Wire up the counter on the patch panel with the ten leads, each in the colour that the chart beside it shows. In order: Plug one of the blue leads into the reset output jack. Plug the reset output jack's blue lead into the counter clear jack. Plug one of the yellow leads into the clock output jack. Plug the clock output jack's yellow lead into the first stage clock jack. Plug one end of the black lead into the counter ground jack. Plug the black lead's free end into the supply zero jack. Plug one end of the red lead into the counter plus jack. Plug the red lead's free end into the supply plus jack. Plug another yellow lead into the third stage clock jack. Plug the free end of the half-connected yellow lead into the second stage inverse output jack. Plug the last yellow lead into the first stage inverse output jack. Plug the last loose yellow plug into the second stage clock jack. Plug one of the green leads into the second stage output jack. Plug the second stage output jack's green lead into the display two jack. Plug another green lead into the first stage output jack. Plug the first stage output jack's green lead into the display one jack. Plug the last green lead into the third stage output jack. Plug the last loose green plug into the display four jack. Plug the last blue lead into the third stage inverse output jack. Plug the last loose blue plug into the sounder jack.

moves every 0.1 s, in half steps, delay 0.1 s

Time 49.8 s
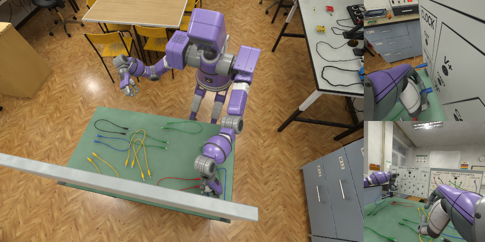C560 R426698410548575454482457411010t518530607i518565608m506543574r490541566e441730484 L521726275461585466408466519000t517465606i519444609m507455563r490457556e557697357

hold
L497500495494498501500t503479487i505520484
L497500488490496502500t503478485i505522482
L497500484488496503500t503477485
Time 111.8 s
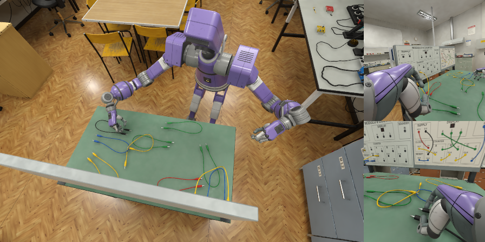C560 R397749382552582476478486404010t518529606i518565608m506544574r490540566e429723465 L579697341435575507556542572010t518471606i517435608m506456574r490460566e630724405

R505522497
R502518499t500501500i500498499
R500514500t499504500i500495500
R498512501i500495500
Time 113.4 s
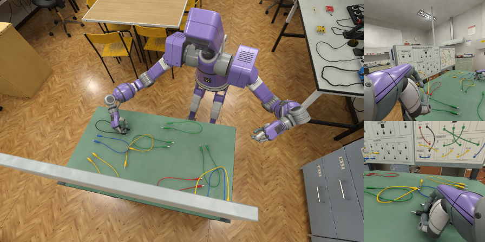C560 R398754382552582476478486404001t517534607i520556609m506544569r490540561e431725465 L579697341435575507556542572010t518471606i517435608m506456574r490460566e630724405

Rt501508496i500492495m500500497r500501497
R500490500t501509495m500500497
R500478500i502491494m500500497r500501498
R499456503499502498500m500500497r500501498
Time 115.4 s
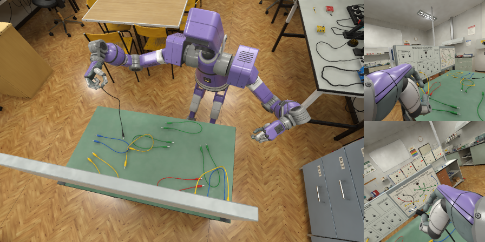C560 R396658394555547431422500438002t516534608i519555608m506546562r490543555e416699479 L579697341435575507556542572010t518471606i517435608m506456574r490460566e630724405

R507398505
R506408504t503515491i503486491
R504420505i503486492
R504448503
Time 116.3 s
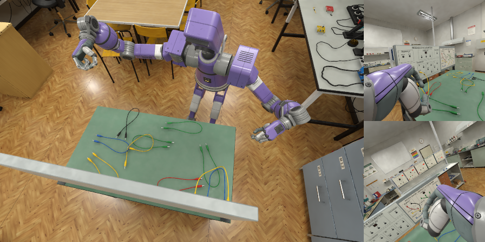C560 R397632396555546431422500438000t517540606i520550607m506546562r490543555e411674479 L579697341435575507556542572010t518471606i517435608m506456574r490460566e630724405

R498520496503502501500t501501498i500501498m500499504r500499504
R498538496504508500500t501491501i499513501m500498510r500497508e506514526
R497558495506512499500t500487502i498517502m500498512r500496508e507534523
R497578493508516498500t500488502r500498507e508556512
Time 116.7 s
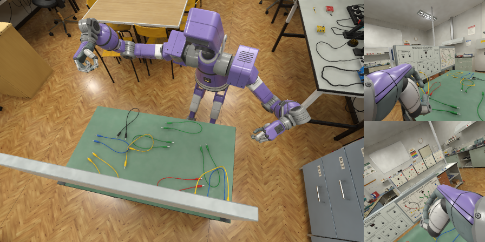C560 R397637395553548430420501440000t517539605i519553606m506544565r490542559e412676482 L579697341435575507556542572010t518471606i517435608m506456574r490460566e630724405

R496598491511522499500t500494500i499506501m500500505e512576501
R496616491514530498500e517584498
R495624489519538498500e521580503
R497626488521542497500t500501500i500499500r500500501
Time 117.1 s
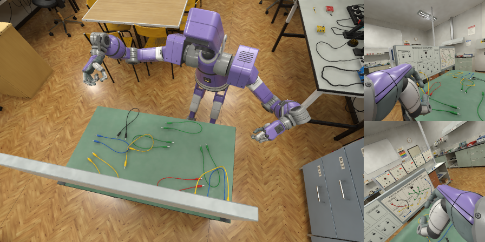C560 R396657393542553426411506454012t518528606i518566608m506543574r490540565e414691483 L579697341435575507556542572010t518471606i517435608m506456574r490460566e630724405

R498628487521544499500
R498628487523544498500
R498624486522544496500
R496628487521546497500t500501500i500499499
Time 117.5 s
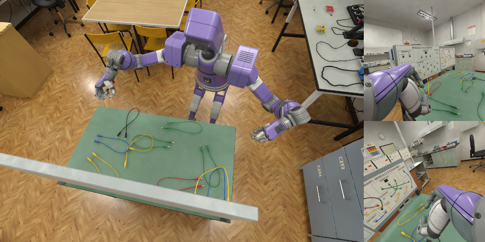C560 R394684391518563425402512486011t518529606i518566608m506543575r490540566e419703485 L579697341435575507556542572010t518471606i517435608m506456574r490460566e630724405

R495628485521546499500e503512488
R495624485521544499500e500514473
R494624487519540498500
R496628487519538498500
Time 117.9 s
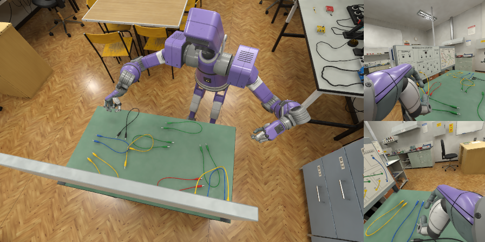C560 R392712388496574433403513521010t518529606i518565607m506543575r490540566e420707482 L579697341435575507556542572010t518471606i517435608m506456574r490460566e630724405

R495620485515532499500
R496608487513526498500e523544460
R498578492508516498500
R497550495504510500500
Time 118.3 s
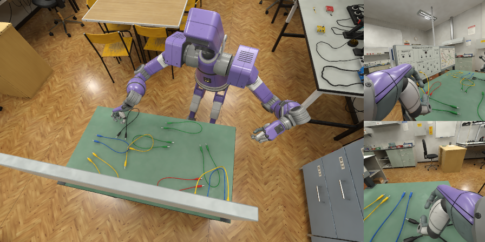C560 R391738385482581445411511545010t518529606i518565607m506543575r490540566e425718473 L579697341435575507556542572010t518471606i517435608m506456574r490460566e630724405

R499524498
R500506500
hold
hold
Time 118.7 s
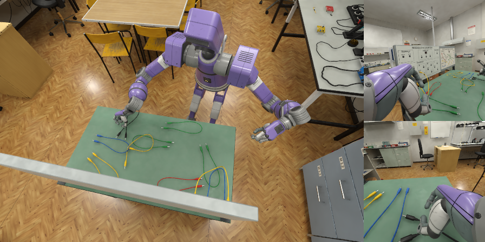C560 R391744384480582447413510549010t518529606i518565607m506543575r490540566e427720471 L579697341435575507556542572010t518471606i517435608m506456574r490460566e630724405

R490510480
R482520462
R480528459
R482530467
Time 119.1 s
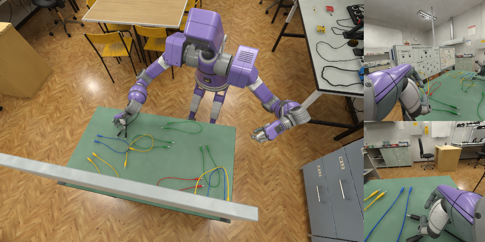C560 R388747379480583447413510549010t518529606i518565607m506543575r490540566e428721467 L579697341435575507556542572010t518471606i517435608m506456574r490460566e630724405

R488526479500500500500
R495524489
R498520496
R500518500t500502500i500498500
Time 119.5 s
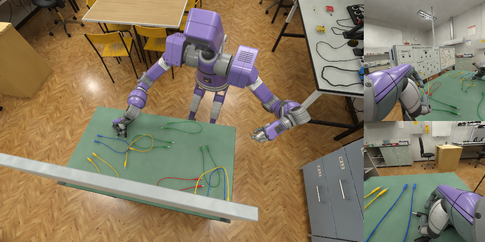C560 R386753375480583447413510549010t518529606i518565607m506543575r490540566e430723462 L579697341435575507556542572010t518471606i517435608m506456574r490460566e630724405

R500514500t500504500i501495500
R500512500t500504500
Rt500503500i501495500
R501504502t500502500i500495500
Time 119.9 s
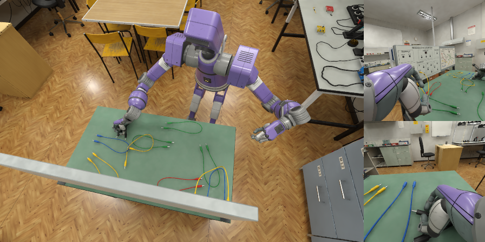C560 R386755375480582447413510549004t518533606i519560607m506543575r490540566e431724462 L579697341435575507556542572010t518471606i517435608m506456574r490460566e630724405

R500506500t500502500
R500508500t500497500i500495500
R500510500t500499500i500499500
Rt500504498i501496498m500500498r500501499
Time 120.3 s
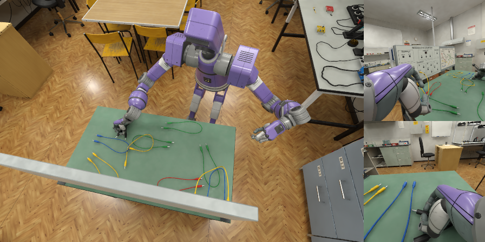C560 R386755375480583447413510549002t518533607i519556608m507543575r490540566e431724462 L579697341435575507556542572010t518471606i517435608m506456574r490460566e630724405

R502502499i501496498m500500497r500501498e495494504
R502496499t500506497m500500497r500501497
R500494500t501507497i501494497m500500497r500500497
Rt501507497m500500497r500500497
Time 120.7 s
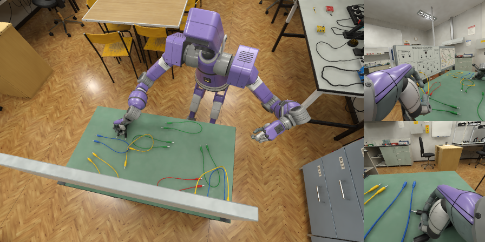C560 R386755375480583448413510549001t518534606i519556608m507543572r490541563e430723462 L579697341435575507556542572010t518471606i517435608m506456574r490460566e630724405

Rt501508497i501493496m500500497r500500497
Rm500500497
R500498500t501509495i502491495m500500497r500501497
R500488500t501510495m500500497
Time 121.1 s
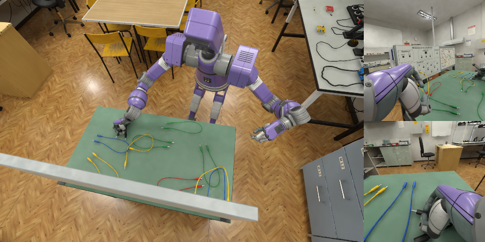C560 R386755375480583447413510549000t518534607i519556608m507543568r490541560e430723462 L579697341435575507556542572010t518471606i517435608m506456574r490460566e630724405

R500474500t501511494i502490494m500500497r500501498
R501452502498498501500i501489494m500501498r500501498
R502430504492496502500t501512494i500489493m500501498
R504412509480492501500r500501498
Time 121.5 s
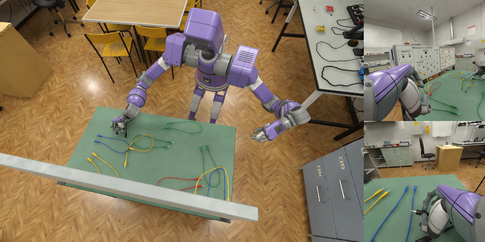C560 R386747375480582446413510548000t517534607i524555609m507544565r490542557e429722462 L579697341435575507556542572010t518471606i517435608m506456574r490460566e630724405

R505406515468486502500t502510495i497492495m500501498e481476558
R504406518458482505500t502509496i498494498e485474580
R507410519453480505500t502509495m500501500
R506442513468486502500t502511494i499491495m500500501r500500501
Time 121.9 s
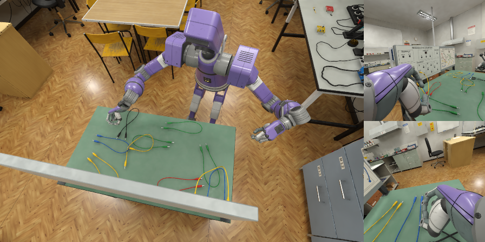C560 R388726378486565425408519534000t517540605i521550606m507545563r490543556e425717473 L579697341434575507556542572010t518471606i517435608m506456574r490460566e630724405

R502480504t503513493i502488493m500499502
Ri503488492r500499502
R499502498500500500500t503514492i503487492
Rt503510495i502492495m500501497r500501498
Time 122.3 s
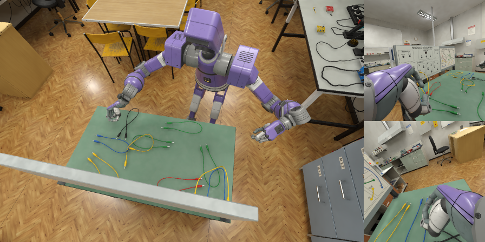C560 R388721378489557419407522528000t516540605i520550607m507544564r490542557e425716480 L579697341435575507556542572010t518471606i517435608m506456574r490460566e630724405

Rt502505498i501497498m500500497r500501498
Rt501500499i500500499m500500498
R503508501503496501500t501498499i500503500m500499501r500499501
R508518503508492503500t501493500i499509501m500499506r500498505
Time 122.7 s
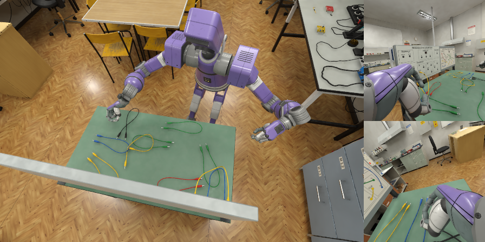C560 R388722379489558419406522528000t517539605i519551607m507544562r490543556e425716481 L579697341435575507556542572010t518471606i517435608m506456574r490460566e630724405

R514534506520482506500t501490501i499514501m500500508r500497509
R520552508536470509500t500490503i498513501m500500507
R521562507544462512500t500494501i499507500m499500506r500500506
R523562507546458513500m499500505r500500503
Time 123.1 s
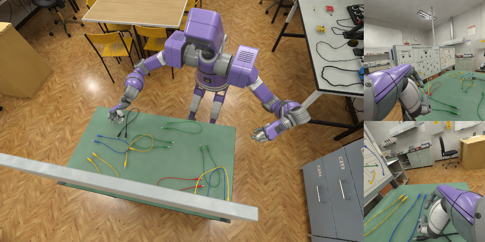C560 R392731380498571430402512516010t517530607i518565608m507544570r490540564e424713483 L579697341435575507556542572010t518471606i517435608m506456574r490460566e630724405

R521558507542462513500
R519550507531472509500m500500502
R513534505518484505500
Rt500501500
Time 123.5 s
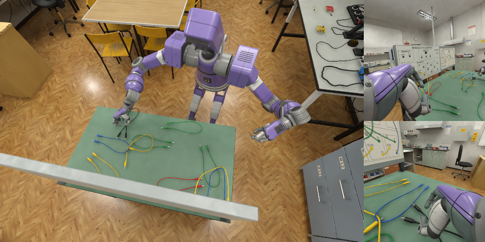C560 R397743383505588452400502493011t517529607i518566608m506544574r490540566e422709483 L579697341435575507556542572010t518471606i517435608m506456574r490460566e630724405

R500502500
hold
Ri500499500
R501508484500502500500
R502518463e505524460
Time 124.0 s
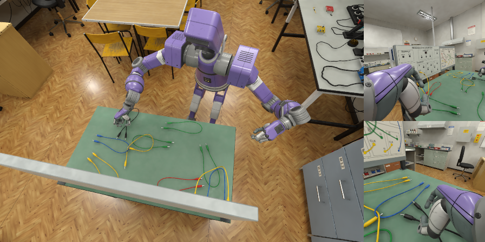C560 R397744383506588453400502492010t517529607i518565608m506543574r490540566e422709483 L579697341435575507556542572010t518471606i517435608m506456574r490460566e630724405

R502526454501502502500
R502530457501502502500
R503530470
R501526484
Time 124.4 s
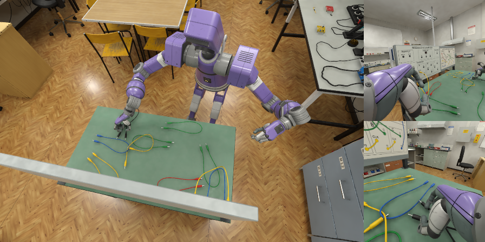C560 R397749375504588454400501493010t517530607i518565608m506543574r490540566e424715474 L579697341435575507556542572010t518471606i517435608m506456574r490460566e630724405

R500522496
R500518500
R500514500
R500512500i500499500
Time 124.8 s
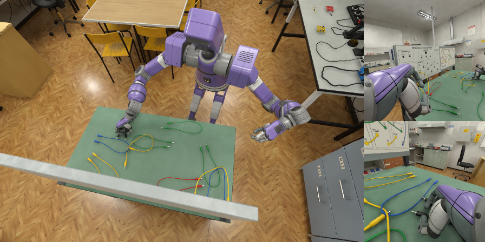C560 R398754373504588453400501493010t517530607i518565608m506543574r490540566e426718472 L579697341435575507556542572010t518471606i517435608m506456574r490460566e630724405

R500510500t500504500i500495500
R500508500
Rt500504500i500495500
R500504500i501495500
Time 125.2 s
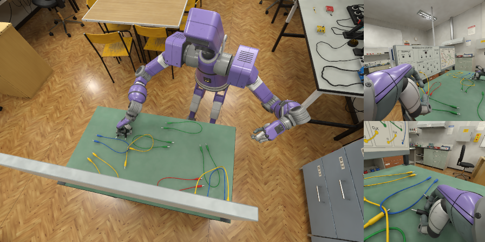C560 R398756372504588453400501493005t517532607i518561608m506543574r490540566e426719472 L579697341435575507556542572010t518471606i517435608m506456574r490460566e630724405

Rt500502500i501495500
Rt500501500i501495500
R500504500t500503498i500495498m500500499r500500499
Rt501510495i502490494m500500497r500500497
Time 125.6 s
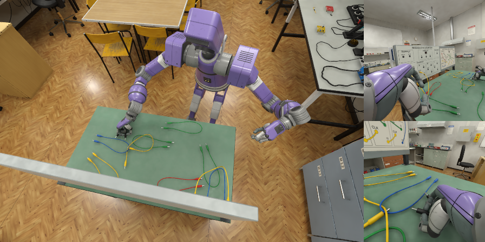C560 R398756372504588453400501494001t518534607i519557609m506543574r490540566e426719472 L579697341435575507556542572010t518471606i517435608m506456574r490460566e630724405

R500498500t502516491i503485490
R500490500m500500497r500500497
R500486500m500500497r500500497
Rt501513493i502488493m500500497r500500497
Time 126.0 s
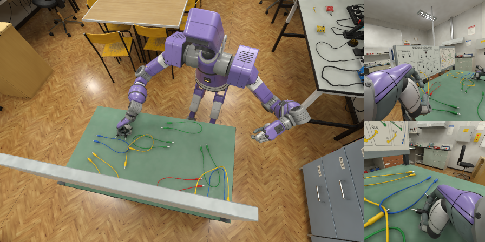C560 R398755373504588453400501494000t517535606i519556608m506543571r490540563e426719472 L579697341435575507556542572010t518471606i517435608m506456574r490460566e630724405

Rt501508496i501492496m500500497r500500497
Rt501507497m500500497r500501497
Rm500500497r500501497
Rm500500497r500501497
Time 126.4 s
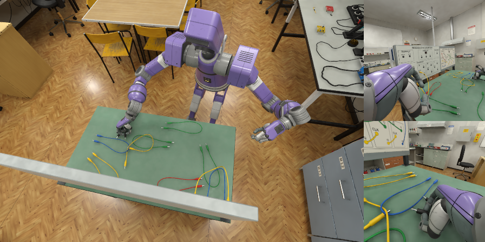C560 R398754373504588453400501494000t517535606i519556608m506544567r490540560e426719472 L579697341435575507556542572010t518471606i517435608m506456574r490460566e630724405

R500496500t501509495i502490494m500500497r500501498
R500486500t501511494i502489493m500501498
R500468500497500499500t502511494m500501498r500501499
R500446504m500501499r500501499e483476506
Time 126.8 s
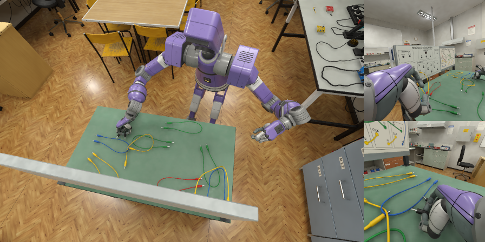C560 R398753373504588453400501494000t517535606i520556608m506544564r490542557e426718472 L579697341435575507556542572010t518471606i517435608m506456574r490460566e630724405

R500424509495496494500r500501499e477464513
R499406516487492486500t504512493e476454529
R497396521480490481500e477446544
R495392527475488476500i495490494e479442554
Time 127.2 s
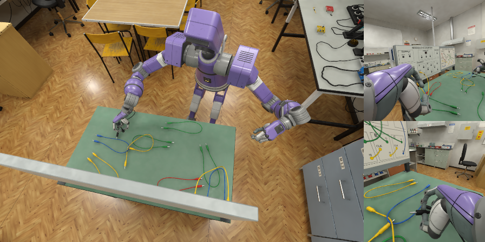C560 R398738374510585449401506491000t516535606i526554607m506545563r490543556e422711476 L579697341435575507556542572010t518471606i517435608m506456574r490460566e630724405

R496394529472486474500e486442558
R496394529468484471500t505514492i496488493e493452554
R497394526468484471500i498487492e501472539
R497392526468486471500i499487492
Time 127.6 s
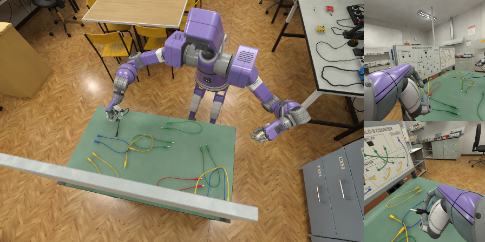C560 R397712380533567434406523477000t517535606i521555608m506545563r490543556e419699489 L579697341434575507556542572010t518471606i517435608m506456574r490460566e630724405

R496394524472486474500t503512493i500489493
R498396523475488476500t503514492i502488492
R497394521480490481500i501487491
R499390521487494486500t503512493i499489493
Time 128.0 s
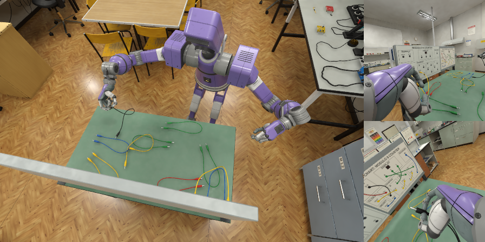C560 R398688385550546426414534463000t518535606i520555608m506545563r490543556e418697490 L579697341435575507556542572010t518471606i517435608m506456574r490460566e630724405

R501392520492496493500
R501392521t501512494i502490494
R500390522
R500386522
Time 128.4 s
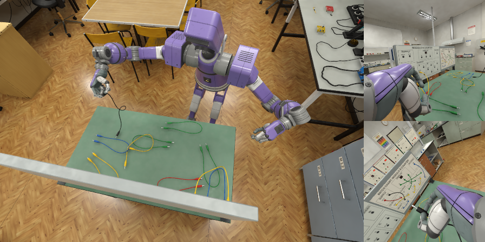C560 R398667389554539426417536459000t520535606i519555608m506545563r490543556e415687490 L579697341435575507556542572010t518471606i517435608m506456574r490460566e630724405

R501390520t501514493i502488493
R499388521t501512494i502490494
R501398520t501512493i501489493
R502412514
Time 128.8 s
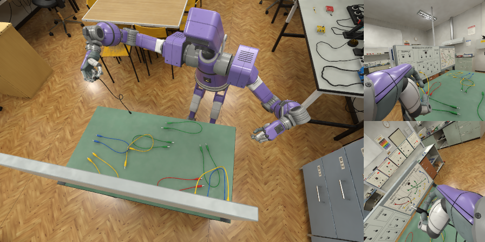C560 R397644394554540426417537459000t519535606i520555609m506545563r490543556e417660497 L579697341435575507556542572010t518471606i517435608m506456574r490460566e630724405

R502440508t502512494i500489493
R500472504t503512493i496489492
hold
R500500500i497489493
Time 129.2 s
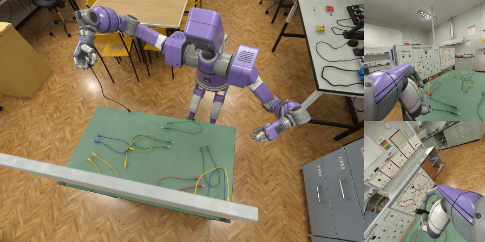C560 R398630396554540426417536459000t517535606i524554608m506545563r490543556e421646497 L579697341435575507556542572010t518471606i517435608m506456574r490460566e630724405

Ri501490494
Rt502512494 B500501501
B499505507
Ri495489492 B498513517
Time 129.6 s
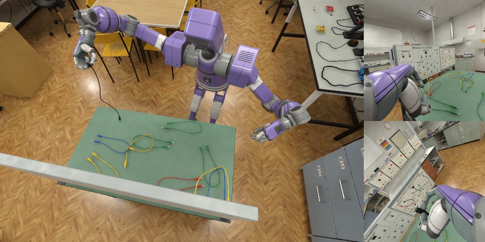C560 R398630396554539426417536458000t519535606i526554608m506545563r490543556e421646497 L579697341435575507556542572010t518471606i517435608m506456574r490460566e630724405

B497521527
B496527534
Ri500489494 B495530538
B494532541
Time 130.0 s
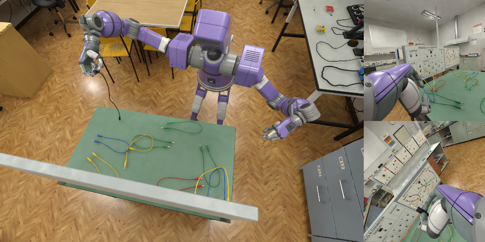C560 R411630384559539430420536453000t519535606i520555608m506545563r490543556e426646487 L595697342434575502550542576010t518471606i517435608m506456574r490460566e642724410

Ri502490495 B494531540
B495527534
B496521527
Ri500488493 B498514518
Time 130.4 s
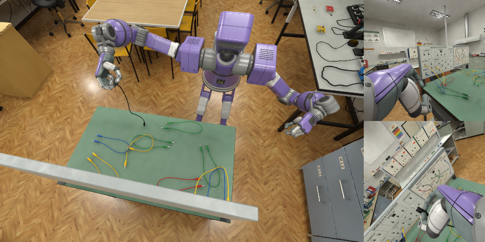C560 R434630366567540437426536444000t520535606i521556609m506545563r490543556e437646471 L622697346434575495541542581010t518471606i517435608m506456574r490460566e660724419

B499506508
B501504506
Ri502490494 B502510513
B503519524
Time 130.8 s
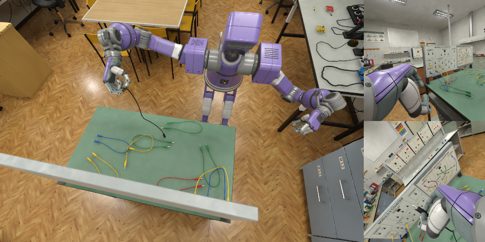C560 R441630361569539440428536441000t520535606i519555609m506545563r490543556e441646465 L630697348435575492538542582010t518471606i517435608m506456574r490460566e665724422

B503526533
B503530538
B503533541
B503531539
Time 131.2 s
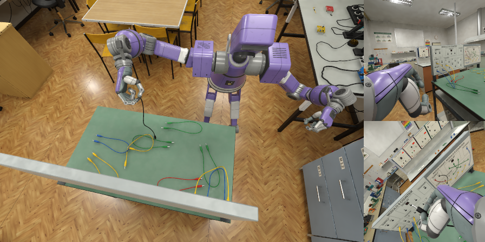C560 R460630347574539446433536435000t520535606i519555609m506545563r490543556e450646451 L649697351436575486531542585010t518471606i517435608m506456574r490460566e678724428

B503528535
B503523529
B502517521
B501508511
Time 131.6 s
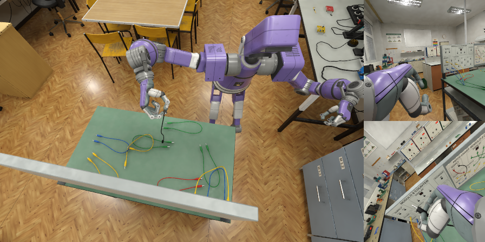C560 R486630333580540455441536428000t520535606i519555609m506545563r490543556e465646434 L673697358437575479521542588010t518471606i517435608m506456574r490460566e693724438

hold
hold
hold
hold
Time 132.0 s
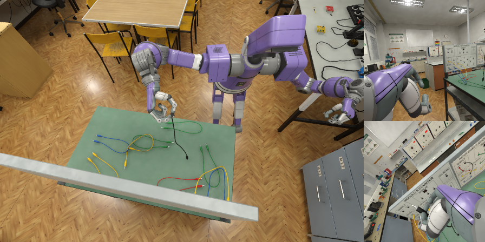C560 R487630331581539456442536427000t520535606i519555609m506545563r490543556e466646433 L675697359438575479520542589010t518471606i517435608m506456574r490460566e694724439

hold
hold
hold
Rt500511494i502489493
